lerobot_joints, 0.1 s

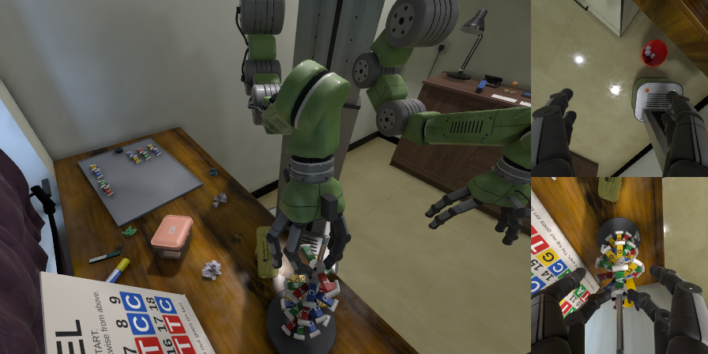R joints -24 15 59 46 137 129 32, 594 50 224, 24 18 -96, -60 80 0, 91, tips 18 -55 147, 18 51 149, -18 17 146, -18 -19 145. L joints 35 -35 83 71 105 165 160, 358 390 156, 0 0 -100, 0 -100 0, 126, tips 18 74 147, 18 -74 147, -18 -74 147, -18 74 147. Torso joints 694. Base. Camera 840 27 579, -76 -19 -63, -27 96 3
{"right_j1.pos": -24.1, "right_j2.pos": 14.6, "right_j3.pos": 58.9, "right_j4.pos": 46.4, "right_j5.pos": 137.2, "right_j6.pos": 129.5, "right_j7.pos": 31.9, "right_grip.pos": 72, "right_thumb_x.pos": 18.4, "right_thumb_y.pos": -55.3, "right_thumb_z.pos": 146.7, "right_index_x.pos": 18.4, "right_index_y.pos": 51.3, "right_index_z.pos": 149.1, "right_middle_x.pos": -18.4, "right_middle_y.pos": 16.7, "right_middle_z.pos": 145.8, "right_ring_x.pos": -18.4, "right_ring_y.pos": -18.7, "right_ring_z.pos": 145.4, "left_j1.pos": 34.8, "left_j2.pos": -35.3, "left_j3.pos": 82.8, "left_j4.pos": 70.8, "left_j5.pos": 104.9, "left_j6.pos": 165.0, "left_j7.pos": 160.1, "left_grip.pos": 100, "left_thumb_x.pos": 18.4, "left_thumb_y.pos": 74.0, "left_thumb_z.pos": 146.6, "left_index_x.pos": 18.4, "left_index_y.pos": -74.1, "left_index_z.pos": 146.5, "left_middle_x.pos": -18.4, "left_middle_y.pos": -74.1, "left_middle_z.pos": 146.5, "left_ring_x.pos": -18.4, "left_ring_y.pos": 74.1, "left_ring_z.pos": 146.5, "t1.pos": 693.9, "forward.pos": 0.0, "left.pos": 0.0, "turn_left.pos": 0.0}

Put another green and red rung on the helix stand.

{"right_j1.pos": -23.8, "right_j2.pos": 11.8, "right_j3.pos": 57.1, "right_j4.pos": 50.5, "right_j5.pos": 140.3, "right_j6.pos": 125.3, "right_j7.pos": 34.7, "right_grip.pos": 72, "right_thumb_x.pos": 18.4, "right_thumb_y.pos": -55.4, "right_thumb_z.pos": 146.3, "right_index_x.pos": 18.4, "right_index_y.pos": 51.6, "right_index_z.pos": 149.0, "right_middle_x.pos": -18.4, "right_middle_y.pos": 1.1, "right_middle_z.pos": 139.7, "right_ring_x.pos": -18.4, "right_ring_y.pos": -2.9, "right_ring_z.pos": 139.5, "left_j1.pos": 34.7, "left_j2.pos": -35.3, "left_j3.pos": 82.7, "left_j4.pos": 70.9, "left_j5.pos": 104.9, "left_j6.pos": 164.9, "left_j7.pos": 160.1, "left_grip.pos": 100, "left_thumb_x.pos": 18.4, "left_thumb_y.pos": 74.0, "left_thumb_z.pos": 146.6, "left_index_x.pos": 18.4, "left_index_y.pos": -74.1, "left_index_z.pos": 146.5, "left_middle_x.pos": -18.4, "left_middle_y.pos": -74.1, "left_middle_z.pos": 146.5, "left_ring_x.pos": -18.4, "left_ring_y.pos": 74.1, "left_ring_z.pos": 146.5, "t1.pos": 694.0, "forward.pos": -0.1, "left.pos": -0.2, "turn_left.pos": 0.0}
